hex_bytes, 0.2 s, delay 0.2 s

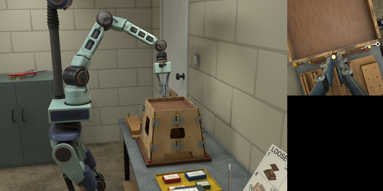R 112 453 1794, 6 97 -22, -99 2 -17, 11. Base. Camera 742, 0 25 97, 100 2 0

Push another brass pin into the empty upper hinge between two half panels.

7FA801813800800800FFF800800800
